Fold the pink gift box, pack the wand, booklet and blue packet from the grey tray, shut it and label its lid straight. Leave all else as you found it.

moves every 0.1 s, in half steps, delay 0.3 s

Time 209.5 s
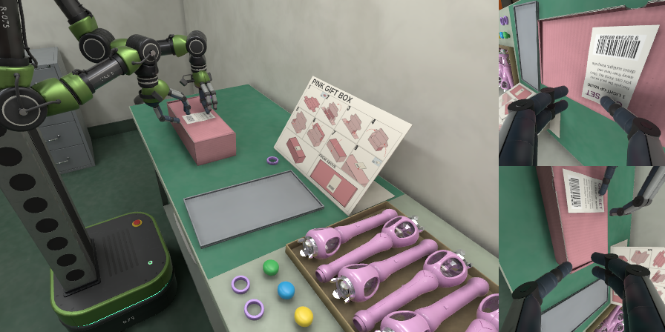C536 R442614477553580529572440534028t500477646i512522647m488522647e365573407 L460627518528582450461557572048t500538647i512472647m488472647e366571526

L458530481t500495500
L481530494t500492500
Lt500493500
L496504495t500496500
L490484492t500498501
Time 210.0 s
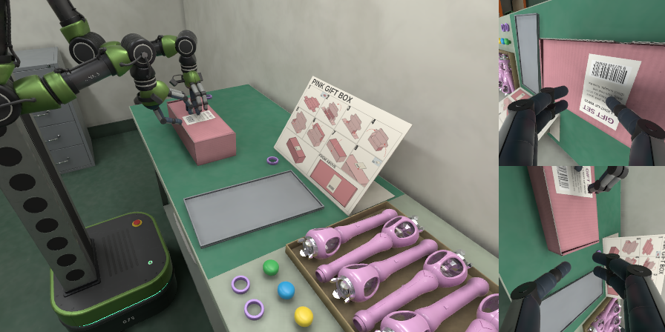C536 R446610468558574533568433530031t500475646i512524647m488524647e355570407 L452627515528582451461557573053t500542647i512472647m488472647e357574525

L460480478t500499501
L428486465t500497500
L430510466t500497499
L453526478
L482526492
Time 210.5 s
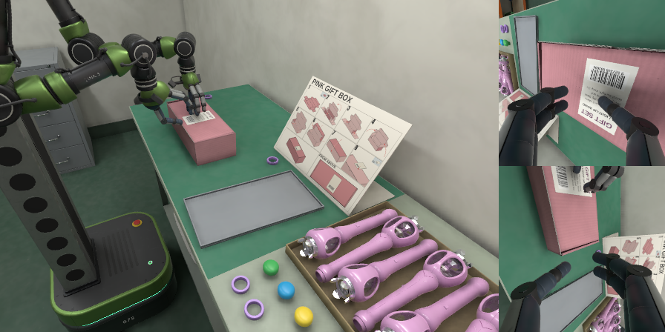C536 R446610468558574533568433530031t500475646i512524647m488524647e355571407 L450627513527582450461557572043t500532647i512472647m488472647e355575525

R500500500 L497518501t500499500
L519506511
L539502520
L555500528t500503500
L562498532
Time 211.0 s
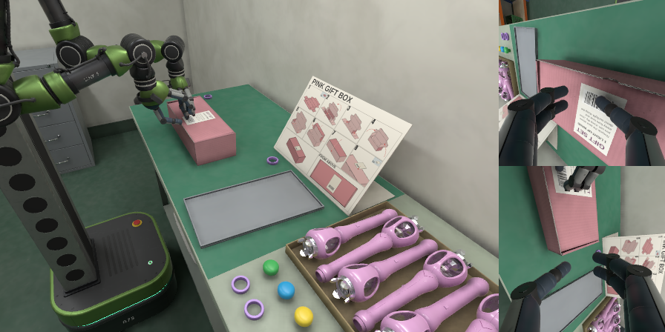C536 R446610468558574533568433530031t500475646i512524647m488524647e355570407 L441630509527582450461557572039t500528645i512472647m488472647e346576524

L563498535t500504501
L564498533t500505501
L564498533
L560498531t500506501
L542500523
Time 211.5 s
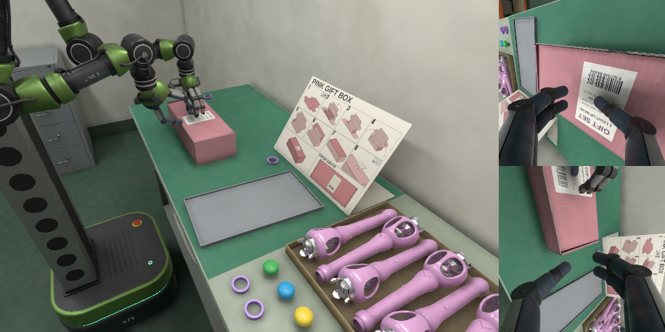C536 R446610468558574533568433530031t500475646i512524647m488524647e355570407 L451630514527582450461557572037t500526645i512472647m488472647e356574525

Lt500507502
L508502507
Lt500507502
hold
Lt500508501
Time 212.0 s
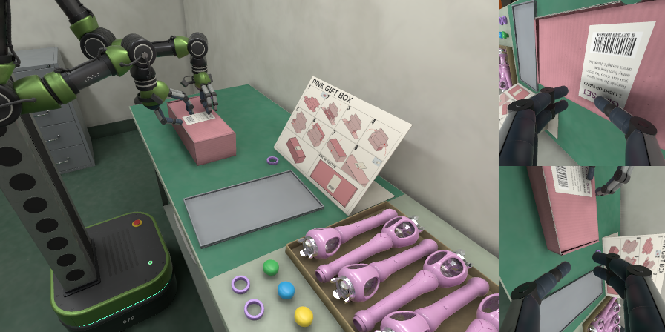C536 R446610468558574533568433530031t500475646i512524647m488524647e355570407 L461629519527582450461557572038t500527645i512472647m488472647e367571527

hold
hold
R497498498 Lt500509502
hold
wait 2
Lt500509501
